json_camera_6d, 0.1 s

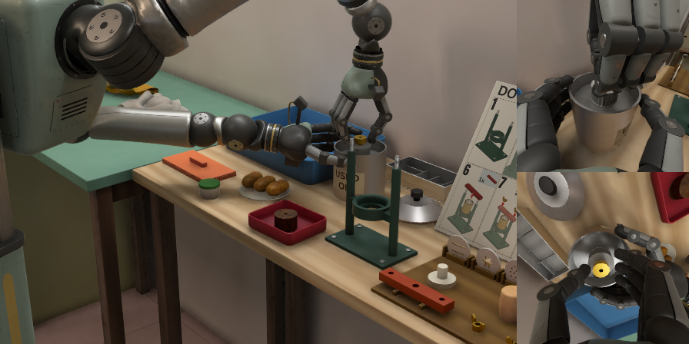R 205 -74 1745, -6 93 37, -97 4 -25, 36, tips 0 -28 145, 23 25 146, 0 26 146, -23 26 146. L 189 -43 1765, 98 17 -12, -18 39 -90, 101, tips 0 63 145, 23 -52 146, 0 -56 147, -23 -55 146. Base. Camera 1584, -2 -92 -38
{"right": {"position": [0.205, -0.074, 1.745], "rotation": [0.252, 0.375, -0.892, -0.966, 0.042, -0.255], "gripper": 0.036, "thumb": [0.000, -0.028, 0.145], "index": [0.023, 0.025, 0.146], "middle": [0.000, 0.026, 0.146], "ring": [-0.023, 0.026, 0.146]}, "left": {"position": [0.189, -0.043, 1.765], "rotation": [0.106, -0.906, -0.410, -0.179, 0.388, -0.904], "gripper": 0.101, "thumb": [0.000, 0.063, 0.145], "index": [0.023, -0.052, 0.146], "middle": [0.000, -0.056, 0.147], "ring": [-0.023, -0.055, 0.146]}, "base": [0.000, 0.000, 0.000]}

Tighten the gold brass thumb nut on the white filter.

{"right": {"position": [0.205, -0.074, 1.745], "rotation": [0.681, 0.274, -0.679, -0.731, 0.205, -0.651], "gripper": 0.036, "thumb": [0.000, -0.029, 0.144], "index": [0.023, 0.026, 0.146], "middle": [0.000, 0.026, 0.147], "ring": [-0.023, 0.026, 0.146]}, "left": {"position": [0.189, -0.043, 1.766], "rotation": [0.105, -0.906, -0.410, -0.179, 0.388, -0.904], "gripper": 0.097, "thumb": [0.000, 0.060, 0.145], "index": [0.023, -0.052, 0.146], "middle": [0.000, -0.055, 0.147], "ring": [-0.023, -0.053, 0.147]}, "base": [0.000, 0.000, 0.000]}
